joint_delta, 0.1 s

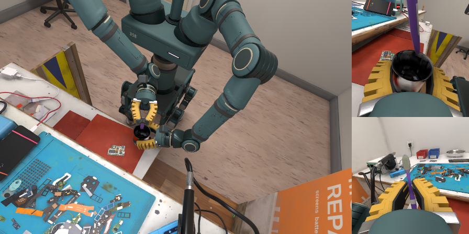R joints -3 77 27 111 -6 -80 134, 565 170 193, 90 44 -7, 44 -90 0, 6. L joints 33 69 4 92 64 58 16, 544 161 48, 27 -92 -28, -96 -28 0, 60. Torso joints 101. Camera 858 319 729, -56 -10 -82, -44 88 19

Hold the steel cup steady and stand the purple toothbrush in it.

R502521490489482489503494 L500501500498500500501494
